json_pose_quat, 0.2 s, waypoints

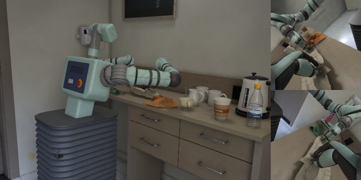R 508 -72 916, -8 0 -100, 3 100 0, 0, tips 13 36 105, 17 49 105, 3 44 106. L 511 76 915, -8 0 -100, -3 100 0, 0, tips 15 -38 104, 18 -50 105, 3 -40 106. Base. Camera -782 -1291 1259, 68 71 -20, 73 -69 2
{"right": {"position": [0.508, -0.072, 0.916], "rotation": [0.039, -0.016, -0.999, -0.002], "gripper": 0.000, "thumb": [0.013, 0.036, 0.105], "index": [0.017, 0.049, 0.105], "middle": [0.003, 0.044, 0.106]}, "left": {"position": [0.511, 0.076, 0.915], "rotation": [0.039, 0.016, -0.999, 0.000], "gripper": 0.000, "thumb": [0.015, -0.038, 0.104], "index": [0.018, -0.050, 0.105], "middle": [0.003, -0.040, 0.106]}, "base": [0.000, 0.000, 0.000]}

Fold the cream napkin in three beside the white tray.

{"right": {"position": [0.524, -0.072, 0.913], "rotation": [0.025, -0.016, -1.000, 0.001], "thumb": [0.015, 0.052, 0.098], "index": [0.017, 0.041, 0.101], "middle": [0.004, 0.036, 0.102]}, "left": {"position": [0.527, 0.076, 0.912], "rotation": [0.026, 0.019, -0.999, -0.001], "thumb": [0.015, -0.053, 0.098], "index": [0.017, -0.040, 0.102], "middle": [0.004, -0.035, 0.103]}}
